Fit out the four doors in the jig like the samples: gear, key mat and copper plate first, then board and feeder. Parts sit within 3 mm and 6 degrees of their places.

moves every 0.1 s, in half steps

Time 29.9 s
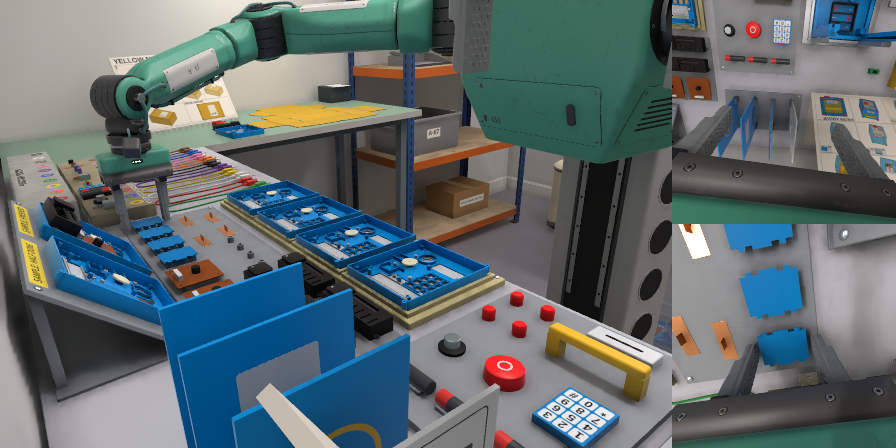C521 R413574453500600501417501444058e464496528 L526504312500600501546501411110e615473295

hold
hold
hold
R501496502
R501486502
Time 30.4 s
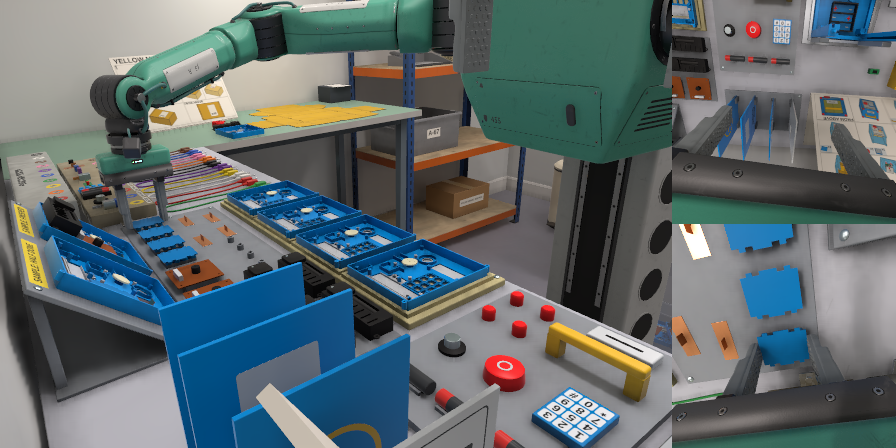C521 R413574453500600501417501444050e464496528 L526504312500600501546501411110e615473295

R505472504
R520458508
R541452513
R566466522
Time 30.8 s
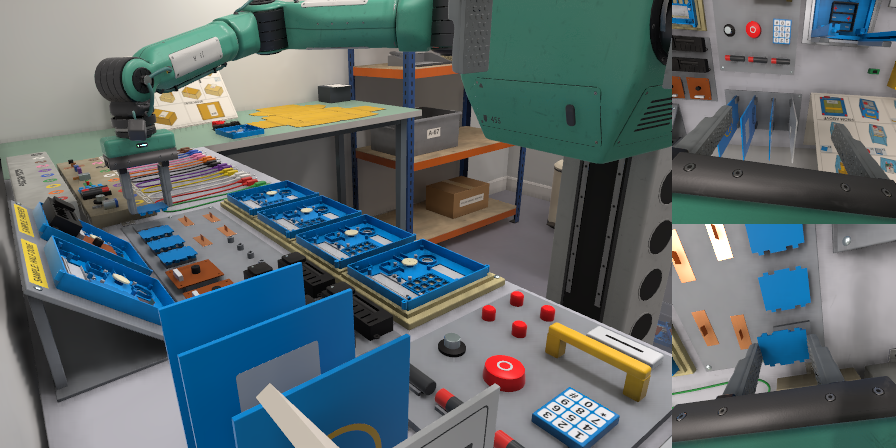C521 R418567455500600501417501444050e465493533 L526505312500600501546501411110e615473295

R590482528
R599494531e525488561
R600498533
R600498533
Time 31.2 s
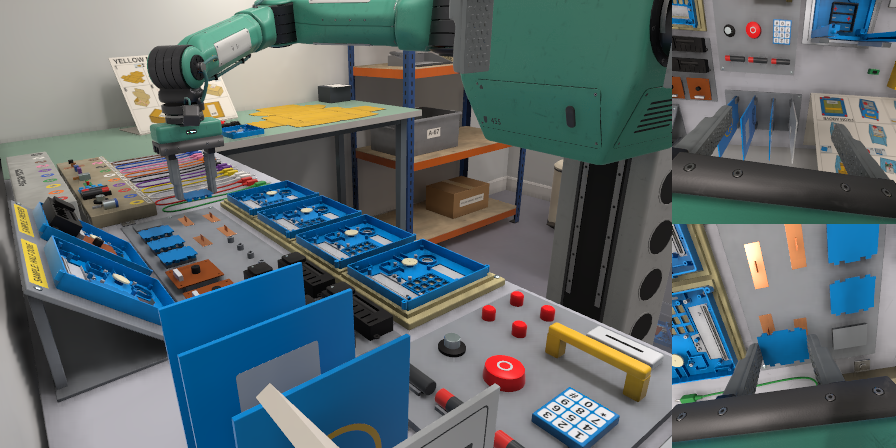C521 R438565461500600501417500444050e471490546 L526504312500600501546501411110e615474295

R600498533
R603502533500500500500
R599504531
R587514527
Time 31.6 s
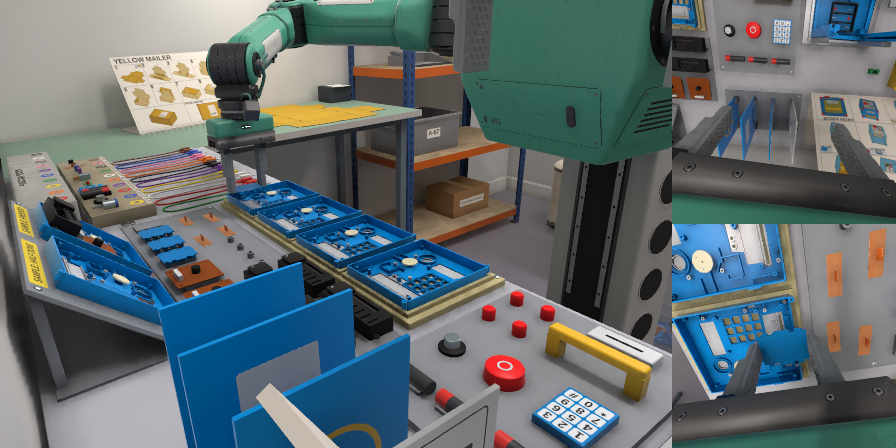C521 R460565468500600500417500444050e477492558 L526504312500600501546501411110e615473295

R566522522e514504520
R541528513
R519526506
R507516503
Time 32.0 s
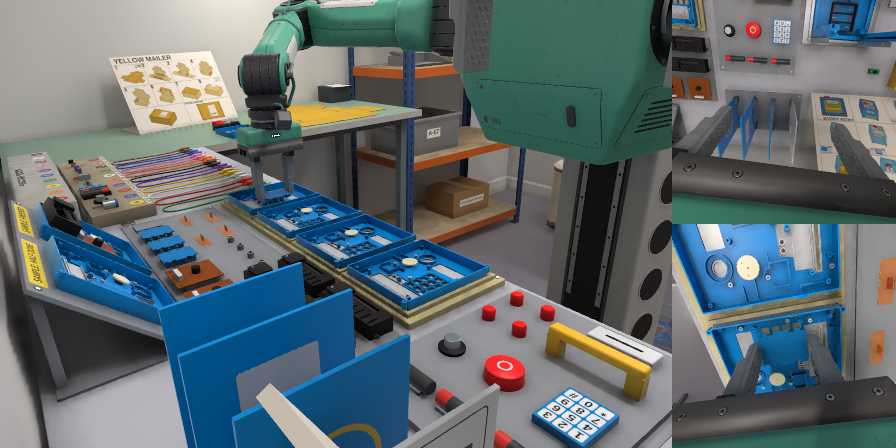C521 R470570471500600501417500444050e479493561 L526504312500600501546501411110e615473295

hold
hold
R503504501
R503510501
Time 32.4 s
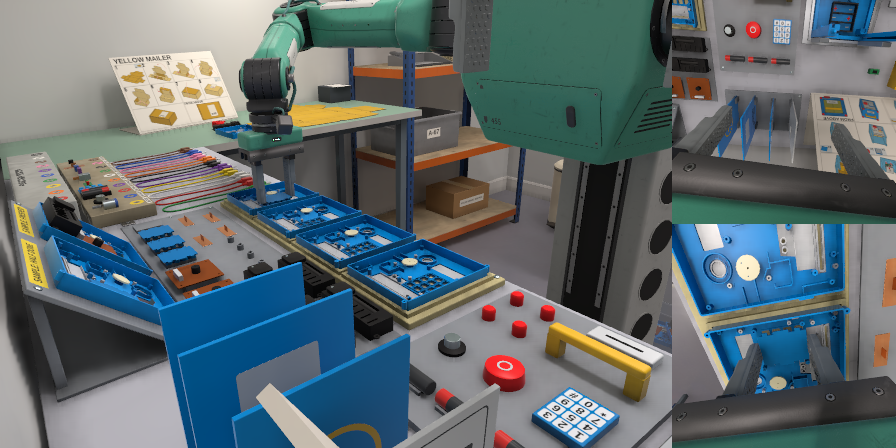C521 R470572471500600501417501444050e479493561 L526504312500600501546501411110e615473295

R501512502
R501512502
hold
hold
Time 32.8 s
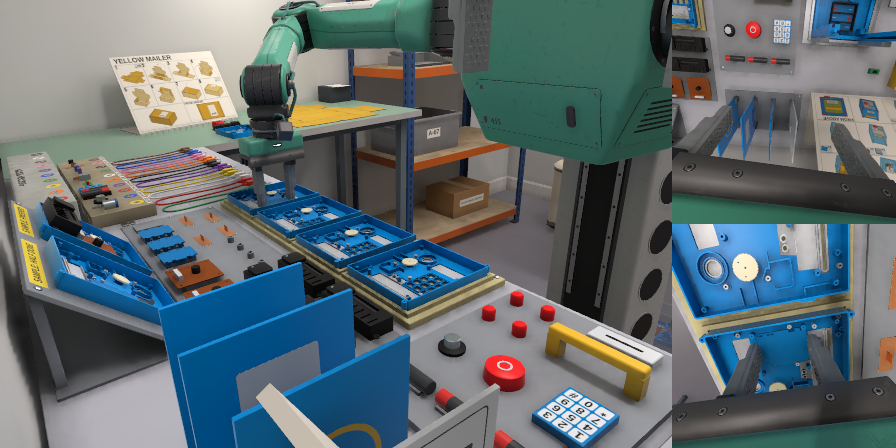C521 R470574471500600501417501444050e479494560 L526504312500600501546501411110e615473295

hold
R502498499500500500510
R502498499500500500507
R501500502
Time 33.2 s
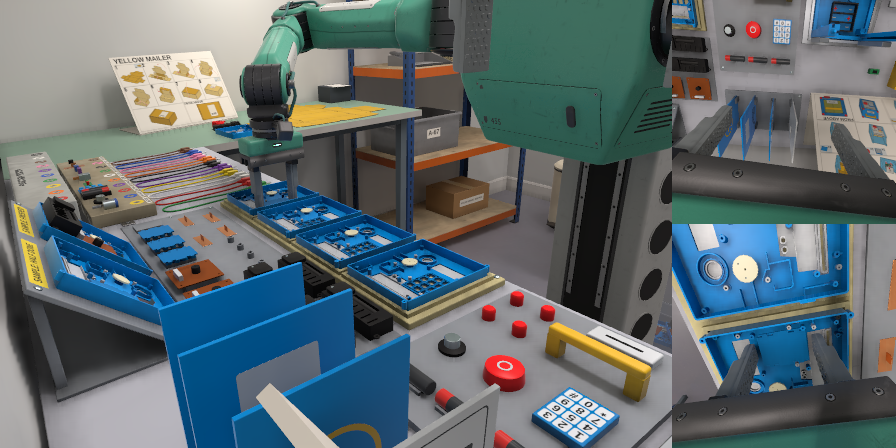C521 R470574471500600501417501444057e479494560 L526504312500600501546501411110e615473295

hold
R501492502
R501480502
R494468495
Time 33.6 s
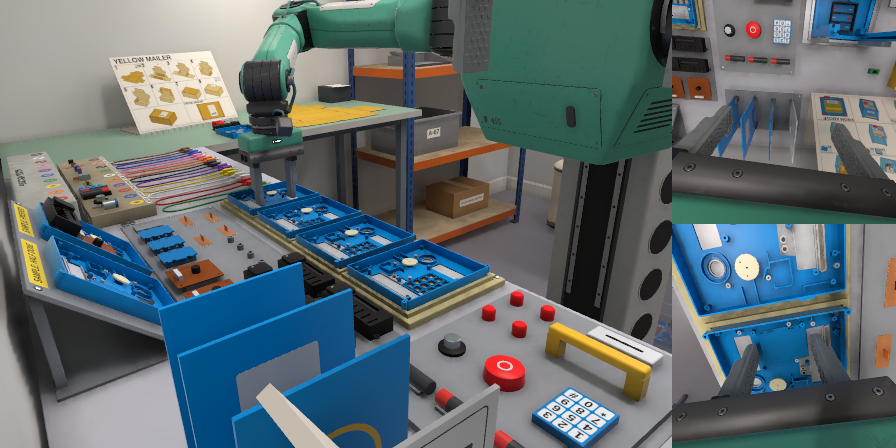C521 R470571471500600501417501444057e479494561 L526504312500600501546501411110e615473295

R478460486
R456464472
R436478459
R423490451e464490437
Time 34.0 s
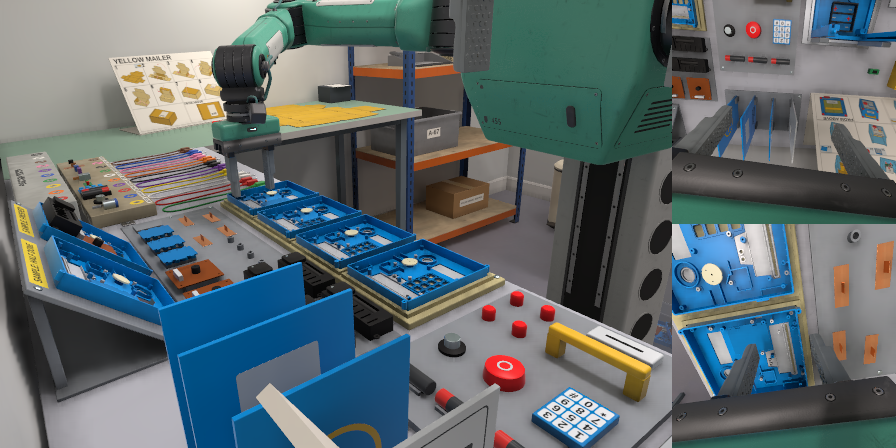C521 R458566464501600501417501444057e475492555 L526504312500600501546501411110e615473295

R420496451e466488436
R417498450
R420498451
R420498451
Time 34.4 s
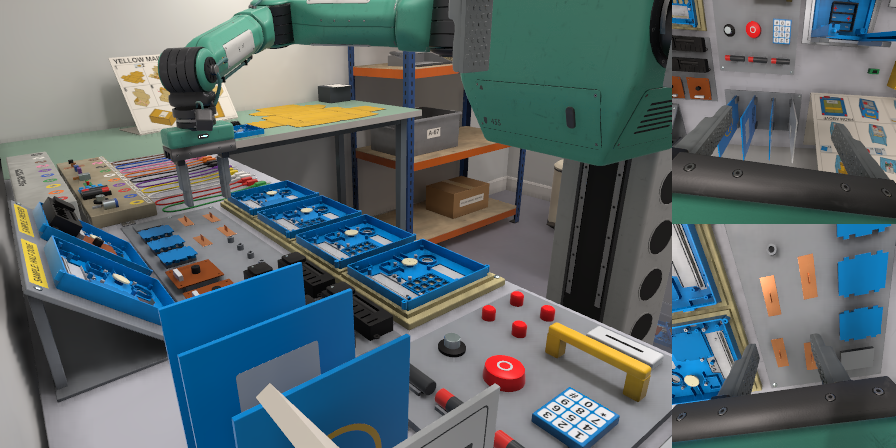C521 R442565454501600501417501444057e468491541 L526504312500600501546501411110e615474295

R420498451
R425502455
R438508463
R452512472
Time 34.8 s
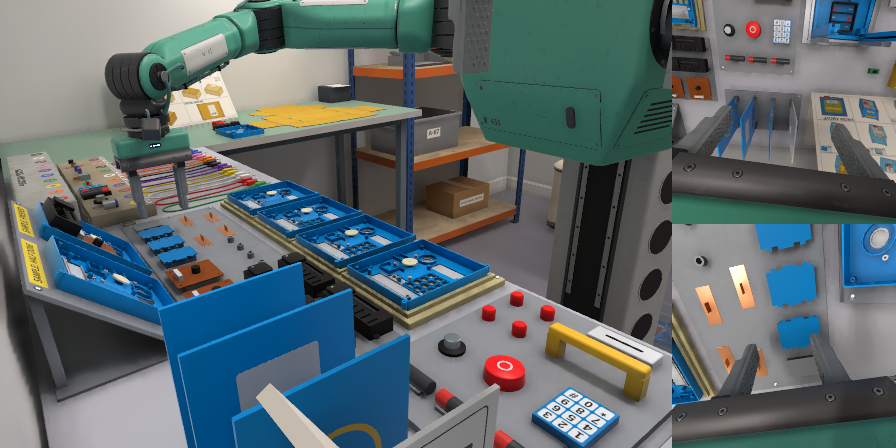C521 R424567443500600501417501444057e464492527 L526505312500600501546501411110e615474295

R471516483
R487512492
R497504499
R501500502500502500500
